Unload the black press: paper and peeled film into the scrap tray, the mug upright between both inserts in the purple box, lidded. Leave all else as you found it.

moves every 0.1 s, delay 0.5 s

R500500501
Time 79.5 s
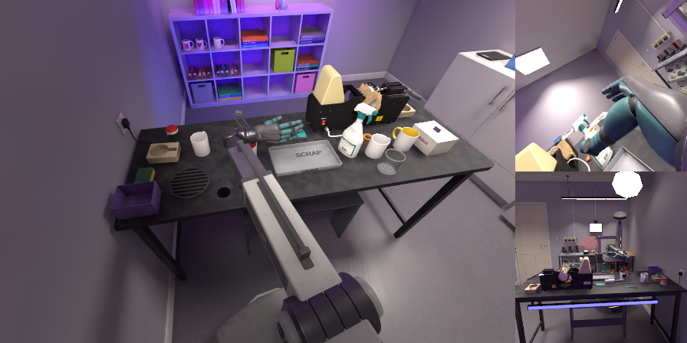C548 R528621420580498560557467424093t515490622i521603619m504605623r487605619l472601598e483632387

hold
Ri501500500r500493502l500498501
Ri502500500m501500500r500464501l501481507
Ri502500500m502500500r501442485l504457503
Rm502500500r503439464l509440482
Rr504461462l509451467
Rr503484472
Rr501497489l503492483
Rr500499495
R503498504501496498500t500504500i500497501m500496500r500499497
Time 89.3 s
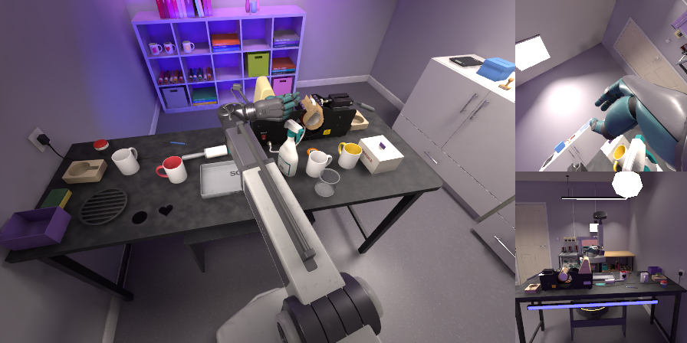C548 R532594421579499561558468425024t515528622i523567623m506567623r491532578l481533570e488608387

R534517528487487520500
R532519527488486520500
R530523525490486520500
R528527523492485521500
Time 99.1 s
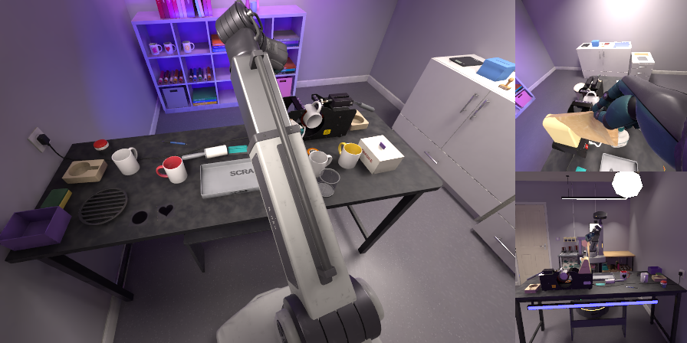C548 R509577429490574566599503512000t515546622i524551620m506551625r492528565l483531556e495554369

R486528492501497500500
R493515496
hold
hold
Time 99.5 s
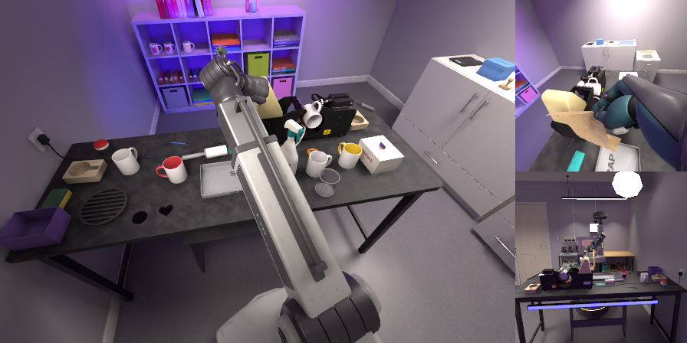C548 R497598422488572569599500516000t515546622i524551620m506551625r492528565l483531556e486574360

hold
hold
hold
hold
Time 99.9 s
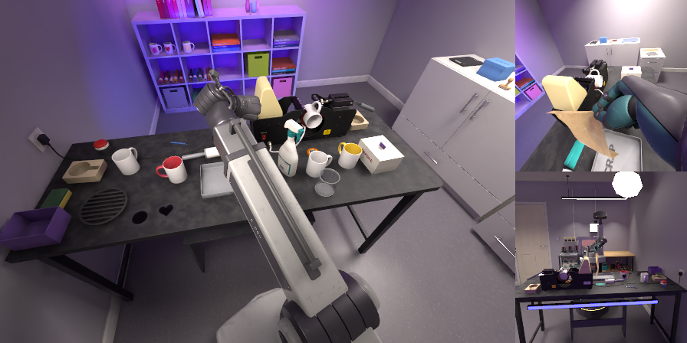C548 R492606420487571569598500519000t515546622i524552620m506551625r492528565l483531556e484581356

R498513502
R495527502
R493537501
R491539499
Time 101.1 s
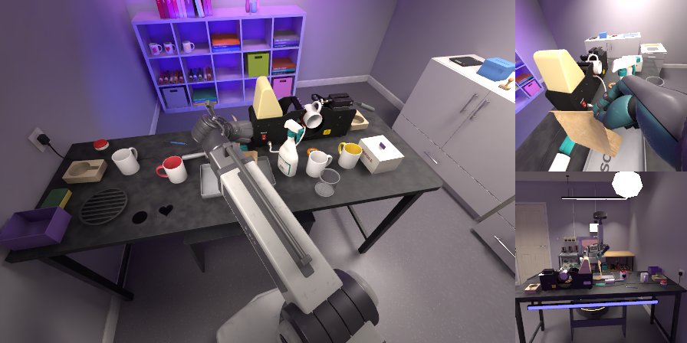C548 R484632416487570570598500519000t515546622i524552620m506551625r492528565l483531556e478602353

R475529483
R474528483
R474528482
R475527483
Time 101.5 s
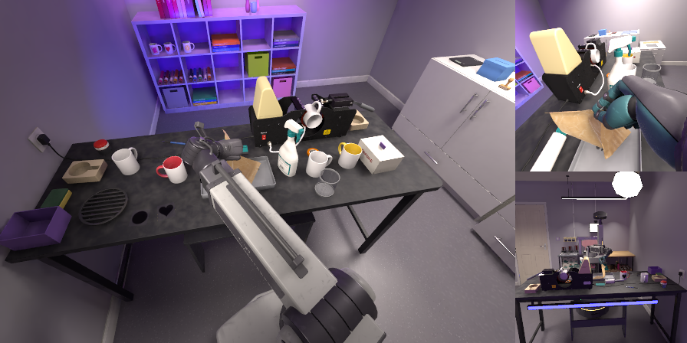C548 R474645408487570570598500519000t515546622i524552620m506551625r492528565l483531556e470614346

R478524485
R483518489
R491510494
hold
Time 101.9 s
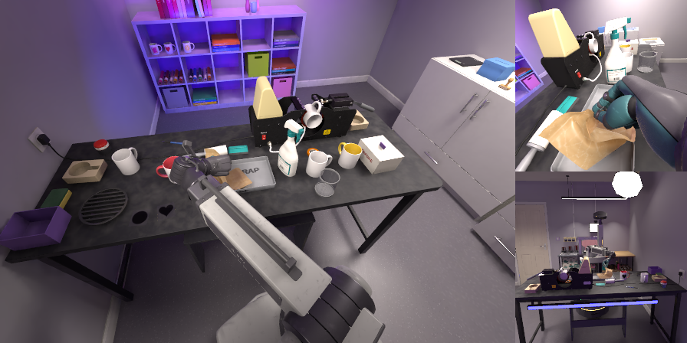C548 R463658400487570570598500519000t515546622i524552620m506551625r492528565l483531556e461623340

hold
hold
hold
hold
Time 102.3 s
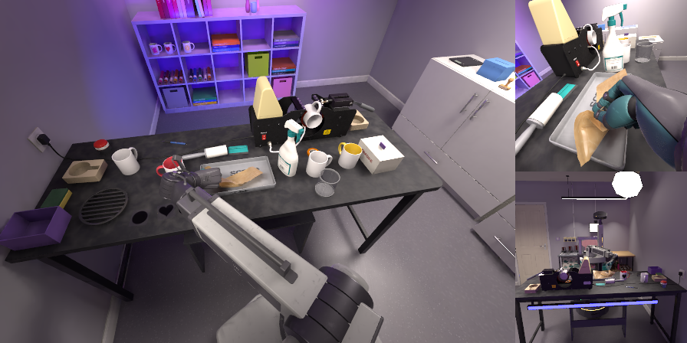C548 R455666395487571570598500519000t515546622i524552620m506551625r492528565l483531556e454630336

hold
hold
hold
hold
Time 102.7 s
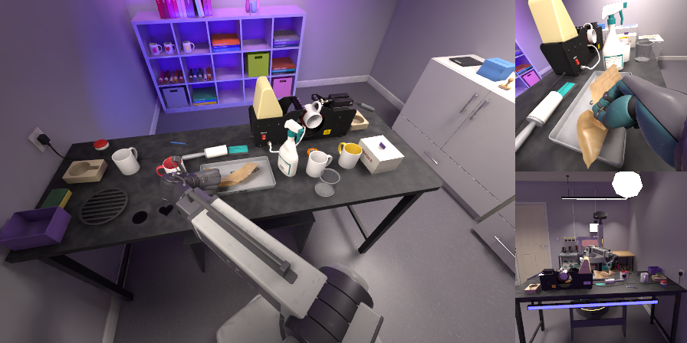C548 R455666395487571569598500519000t515546622i524552620m506551625r492528565l483531556e454630336

hold
hold
hold
hold
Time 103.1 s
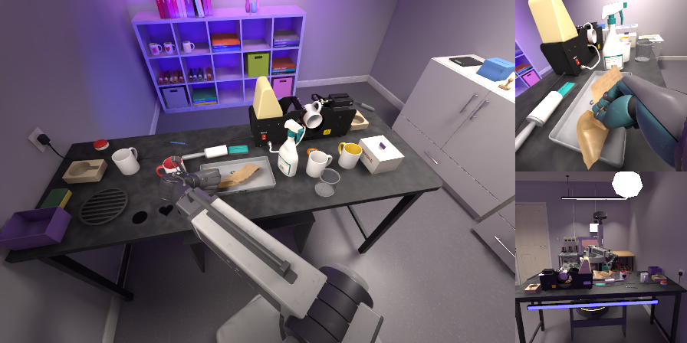C548 R455666395486571569598500519000t515546622i524552620m506551625r492528565l483531556e454630336

Rt504527483i496488494m499485489r500501502l500501504
Rt501503496i499501500m500503498r500499505l500500505
Rt500484500i500512502m501513499r499501509l500500511
Rt499481501i500514503m501515501l499501511
Rt499480501i499514502m501514499r500501505
Rt500492501i499506501m500505499r500501503
Rt500499500i499501500m500500499r500501502
Rl501501502
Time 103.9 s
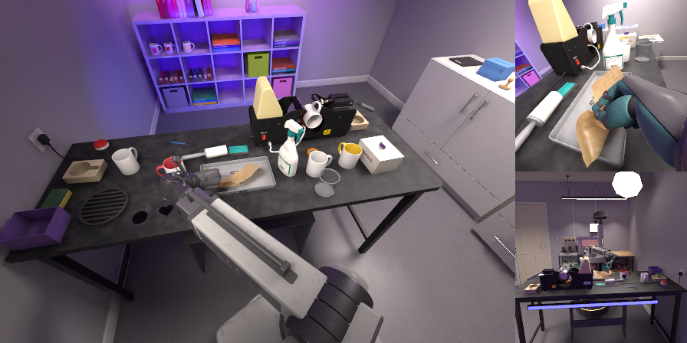C548 R455666395486571569598500519000t516546621i525554621m505553623r492528568l483531560e454630336

Ri500498500r500501501
R501499500i500499500
R502491494
R504481487
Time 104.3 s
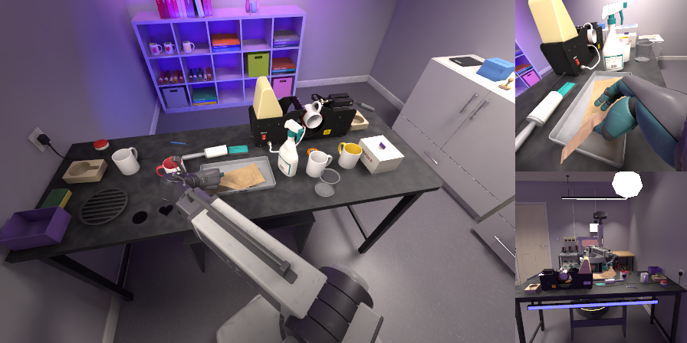C548 R455666395486571569598500519026t515527622i524568623m506568623r492530576l481532569e454630336

R506475486
R509472492500499499500
R516471509500496497500
R523471526499493494500
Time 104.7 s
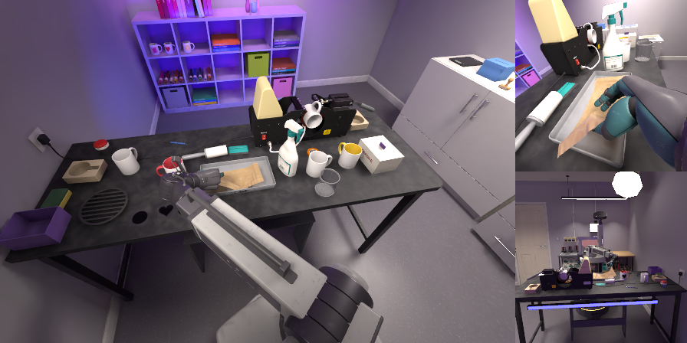C548 R455665395487571569598500519022t515529622i524566623m506566623r492531578l482532570e455628335

R527471538499492493500
R529470544499491492500
R532469546500491492500
R533469546500490491500
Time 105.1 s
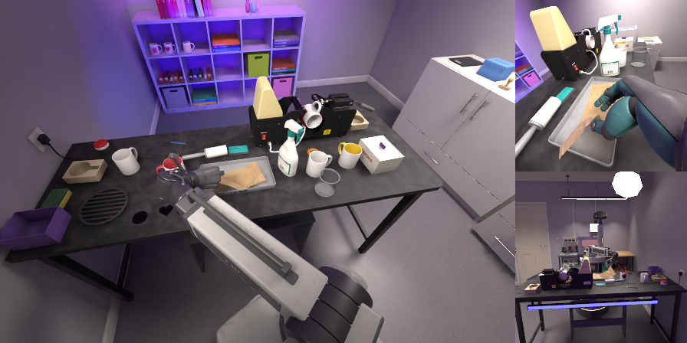C548 R458654390486571569598499521022t515529622i524566623m506566623r492531578l482532570e459619332

R534470544500490491500
R536470543501490491500
R538471542502491491500
R540472541501491491500
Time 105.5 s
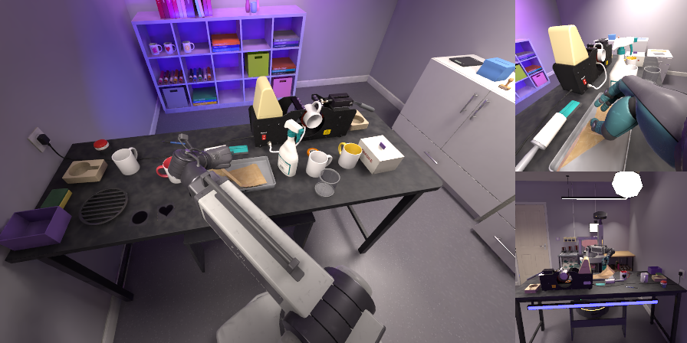C548 R470641406485574565594490533022t515529622i524566623m506566623r492531578l482532570e470610345

R542474538501491491500
R546477536501492492500
R550481532501494493500
R554485527501495493500
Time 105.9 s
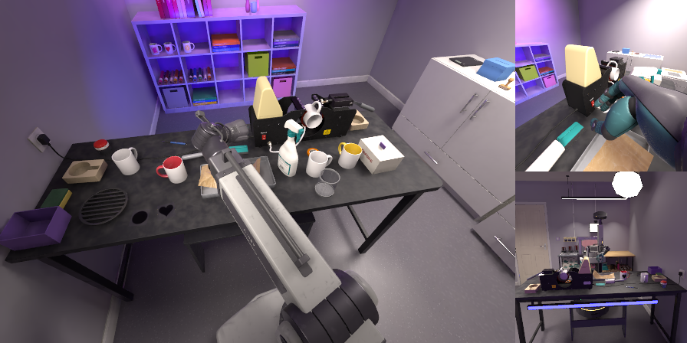C548 R484628424486577563586478546022t515529622i524566623m506566623r492531578l482532570e484601358

R558490522500497495500
R560495519
R561500517499501499500
R560504515498501500500
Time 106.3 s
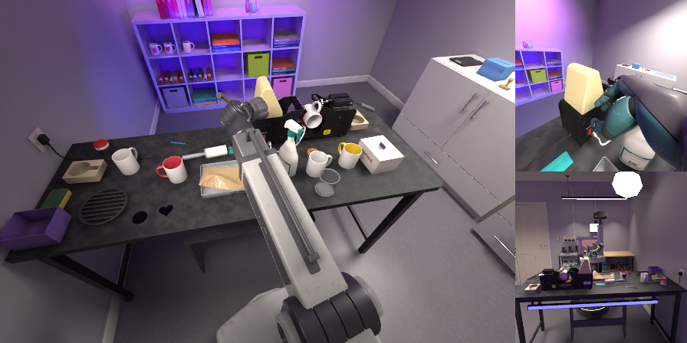C548 R503618439487578561576469556022t515529622i524566623m506566623r492531578l482532570e501594369

R560507514498501500500
R561508514498501500500
R560509514498501500500
R559510513499502501500
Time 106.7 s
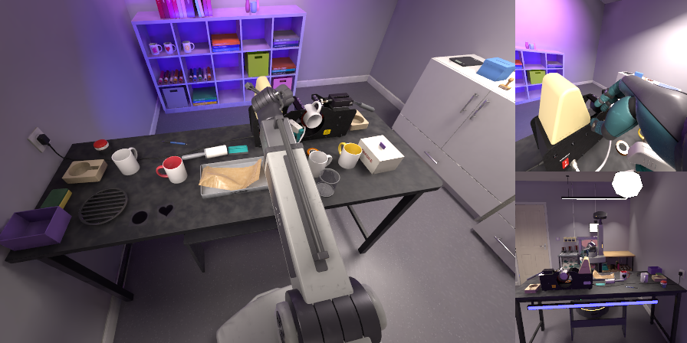C548 R527614448489579560572465560022t515529622i524566623m506566623r492531578l482532570e521591376

R558511511499502501500
R556511510499501501500
R545509509500501501500
R532506506
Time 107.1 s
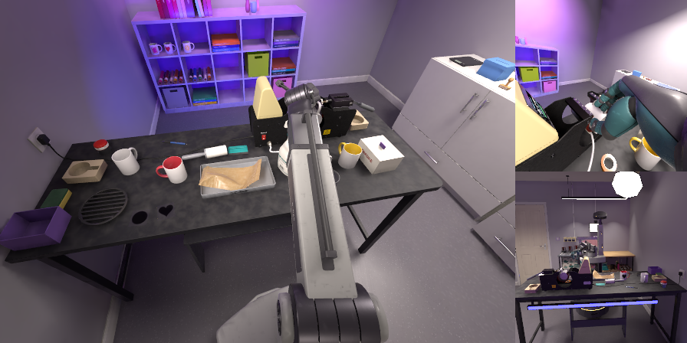C548 R553617454490582557573467560022t515529622i524566623m506566623r492531578l482532570e542593383

R516504503
hold
R500500501
hold
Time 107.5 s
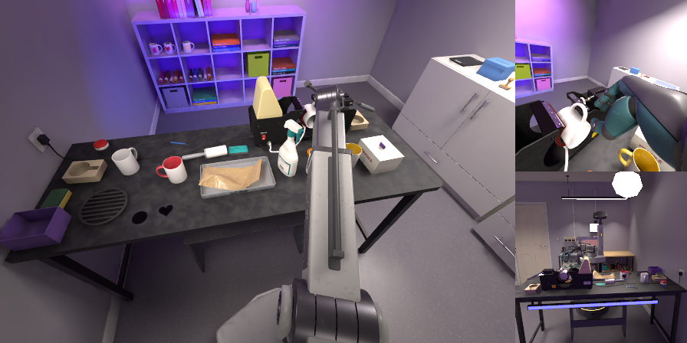C548 R577622458489582556574470560022t515529622i524566623m506566623r492531578l482532570e561595388

hold
hold
hold
hold
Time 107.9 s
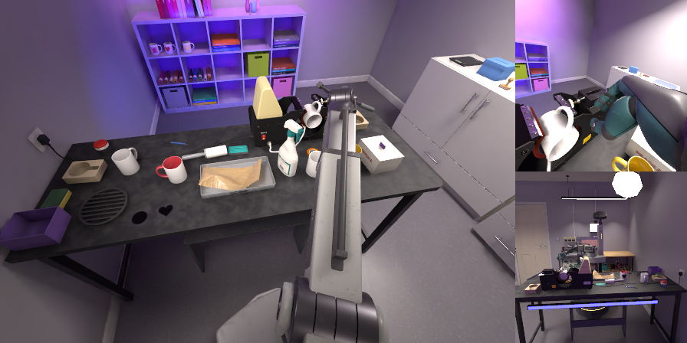C548 R583623459489582556575469559022t515529622i524566623m506566623r492531578l482532570e564596389

R499500501
R498500501
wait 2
R500500500
R500501503
R502504515
R503508529
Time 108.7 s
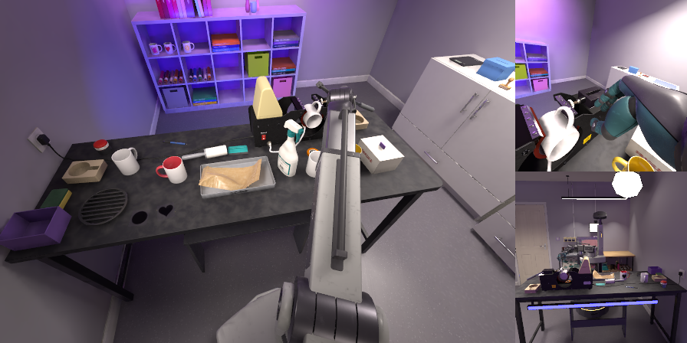C548 R583623460489582556575469559022t515529622i524566623m506566623r492531578l482532570e564596389

R504512539
R505513542
R503513536
R501512527
R497513518500500500500
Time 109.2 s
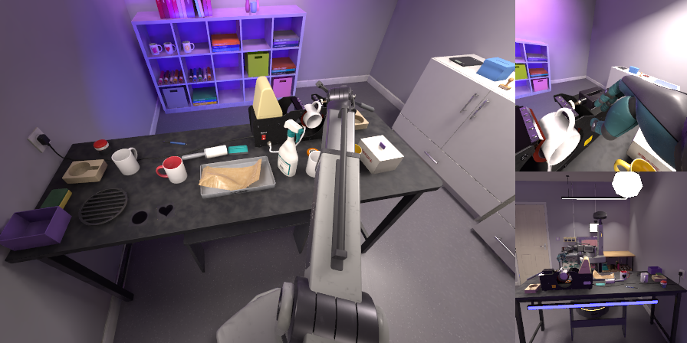C548 R584624466489582556575469559022t515529622i524566623m506566623r492531578l482532570e565597395

R493514511
R487509504
R482503499
R479500496
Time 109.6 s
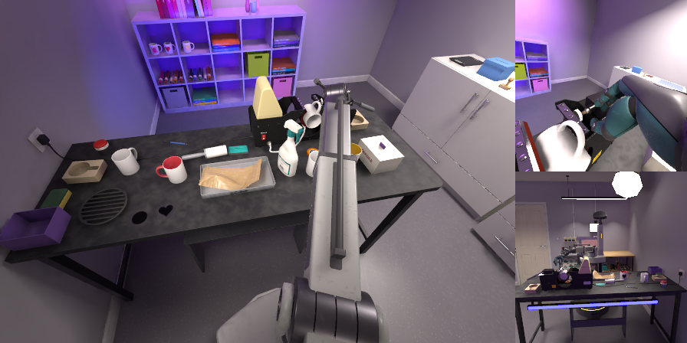C548 R585630480489582556575470559022t515529622i524566623m506566623r492531578l482532570e567601409

R478501496
R478502497
R479501497t500495502
R479501497t500496502
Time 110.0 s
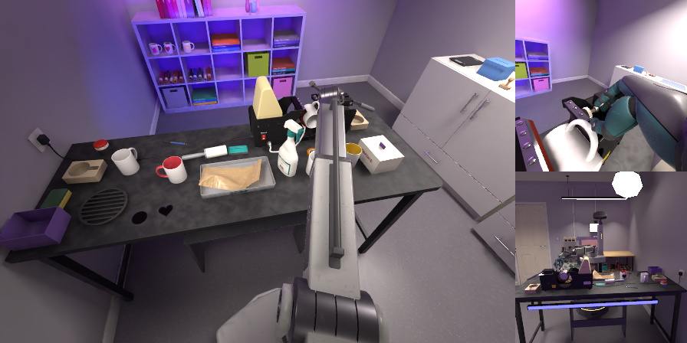C548 R580634483489582556575470559021t515530621i524566623m506566623r492531578l482532570e563605411

R481499496t500496501
R490494492
R501488487
R509486484500501502500t501498500
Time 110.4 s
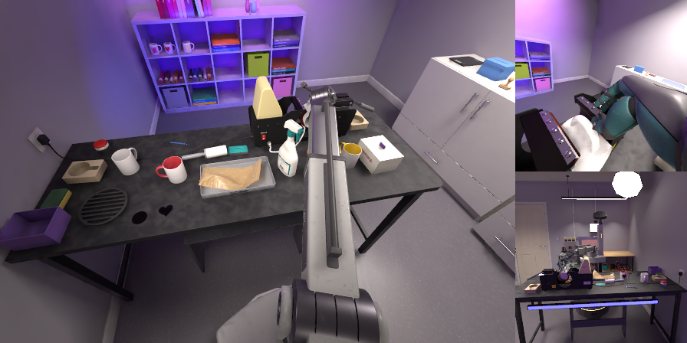C548 R572634481489582556575470559020t515531621i524566623m506566623r492531578l482532570e555605409

R510488484501502505500t501500500
R509494486502505512500t500501500
R507500488503509519500t500502500
R506505490503512524500
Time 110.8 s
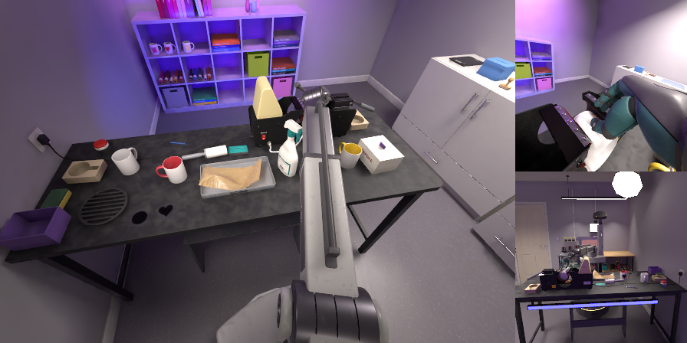C548 R568631477489582556575469559023t515528622i524566623m506566623r492531578l482532570e552603406

R505507490503513526500
R505508491503513526500
R504508492503512525500
R503509493502512525500
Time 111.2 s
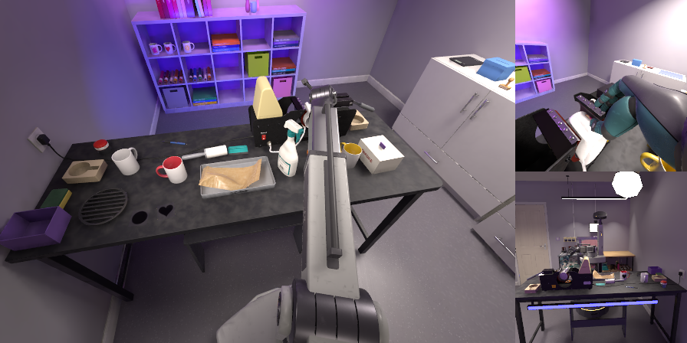C548 R571628471480578560583481552023t515528622i524566623m506566623r492531578l482532570e556600400

R503509494502513525500
R503509495502513526500
R503510495501513526500
R503510495501513525500
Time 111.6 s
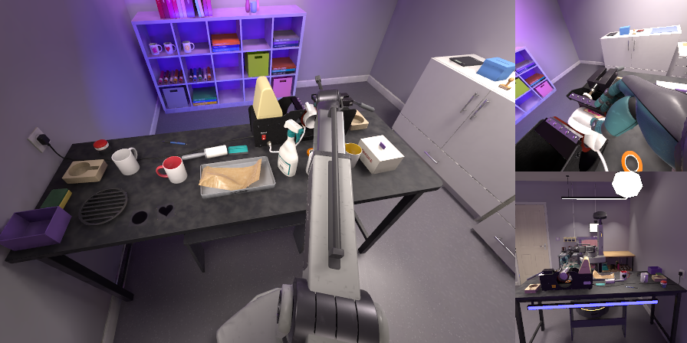C548 R572631467465563569593514535022t515529622i524566623m506566623r492531578l482532570e560601396

R502510495501513525500
R502509495500513525500
R502509495500513525500
R501509496500513525500
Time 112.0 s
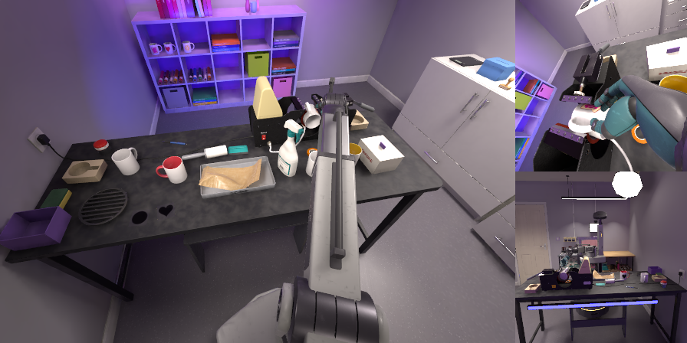C548 R574634465458546578586548518022t515529622i524566623m506566623r492531578l482532570e564603394

R501509496500513525500
R501508496500513525500
R501508496499513526500
R501508496499513526500
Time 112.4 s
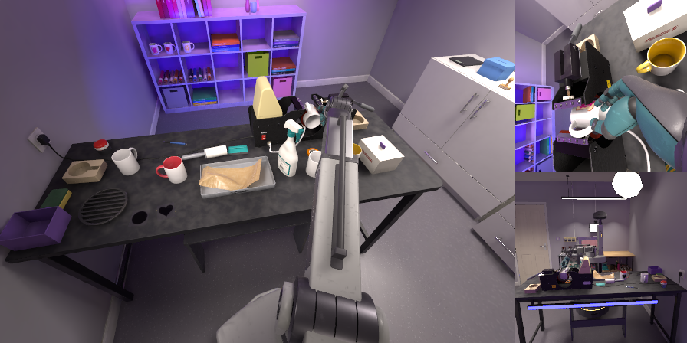C548 R575638463461529587564577503022t515529622i524566623m506566623r492531578l482532570e568606392

R501508496499513525500
R501507496499512525500
R501507496498512525500
R500507496498513525500
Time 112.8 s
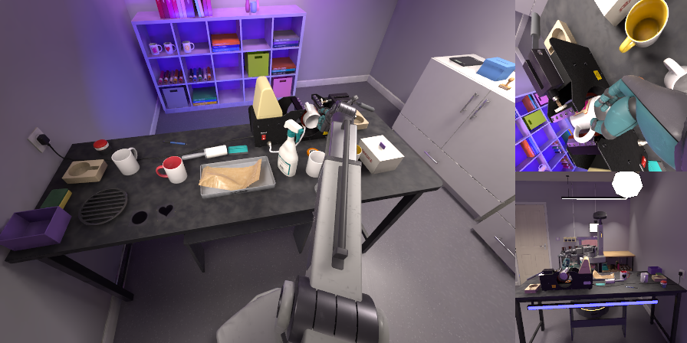C548 R575641461470516594531595494022t515529622i524566623m506566623r492531578l482532570e571609390

R500507497498512525500
R500505497498510521500
R501504498498508516500
R500503499499505509500
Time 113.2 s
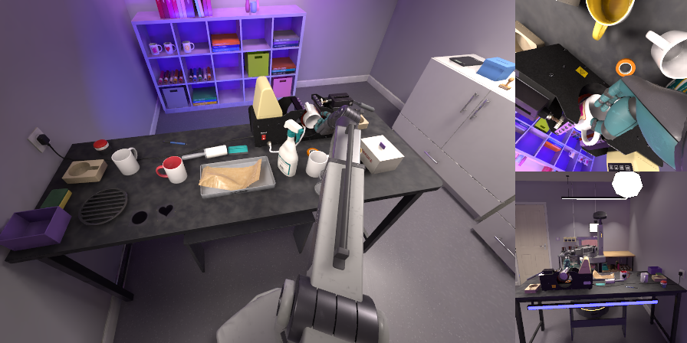C548 R577644459485509598492599490022t515529622i524566623m506566623r492531578l482532570e575612388

hold
hold
R499500501500499500500
hold
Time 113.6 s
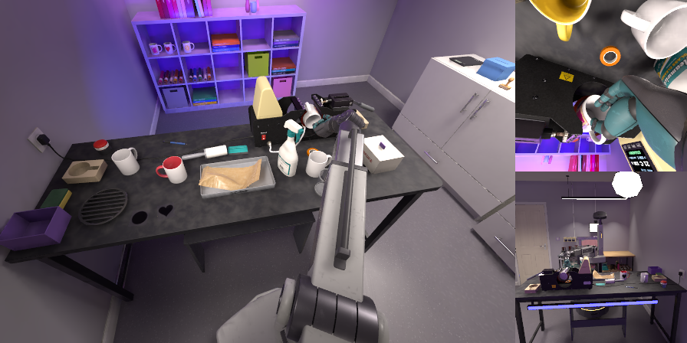C548 R577646458498509600460591491022t515529622i524566623m506566623r492531578l482532570e577615387

hold
R495500512
R490500522499500501500
R490501526
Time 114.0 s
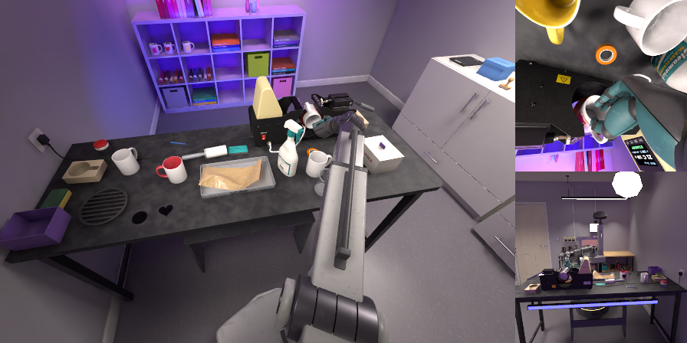C548 R577646458499509600457590492022t515529622i524566623m506566623r492531578l482532570e577615387

R492501524
R493501522
R495501521
R496501520500500502500
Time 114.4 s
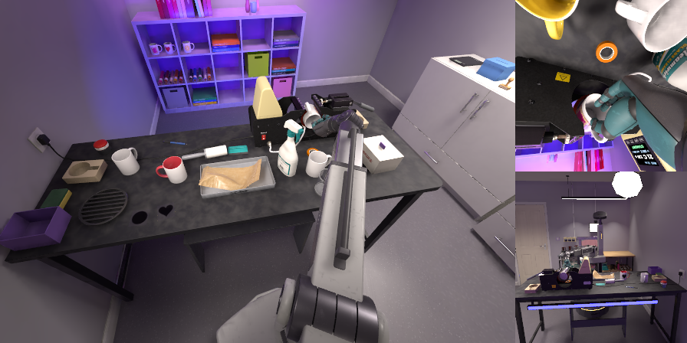C548 R575646462499509600456590491022t515529622i524566623m506566623r492531578l482532570e576615391

R496502517500500503500
R498502510500500503500
hold
hold
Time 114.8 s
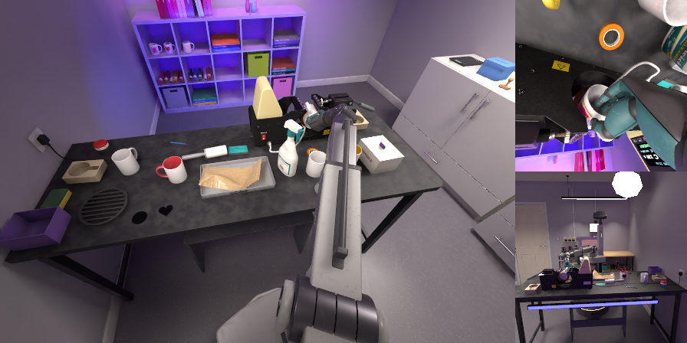C548 R572647472499510600456589491022t515529622i524566623m506566623r492531578l482532570e574615401

R499501504
R497504504t502500500
R496507504
R495508503t503501499r499501500
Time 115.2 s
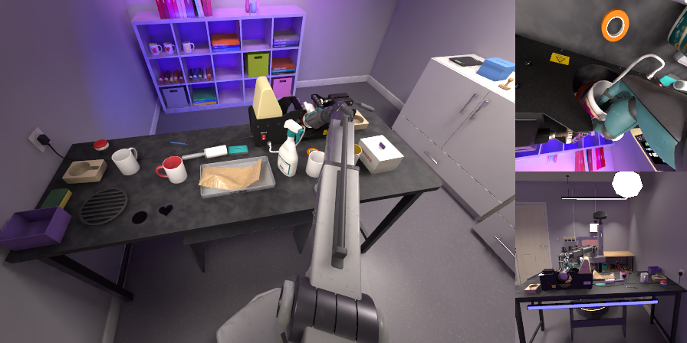C548 R572647476498510600453588491022t514529622i524566623m506566623r492531578l482532570e575616405

R495507502t503504499
Rt503507498
Rt504511498
R498502499t504513498
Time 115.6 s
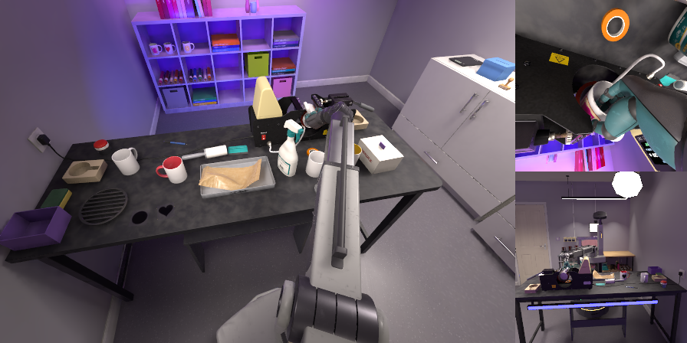C548 R571648476498509600453588491026t513525623i524566623m506566623r492531578l482532570e574617405

R498503496t504515498
R499504493t503516497
R499503492t501518496r501500500
R498503492t499520495
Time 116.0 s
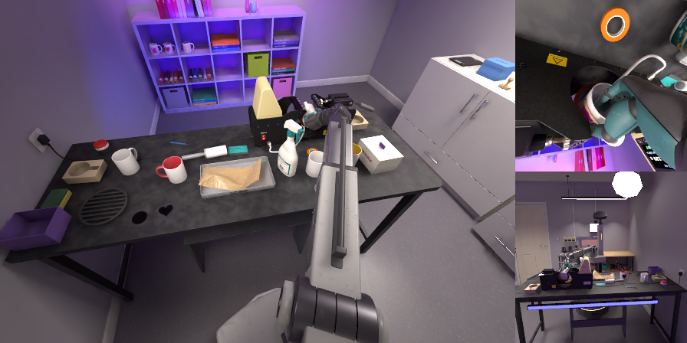C548 R570650476499509600453588491031t514521623i524566623m506566623r491531578l482532570e574618405

R498503491t498521494
R498503491t498523494
R498503491t497524493
R498504491t498525492
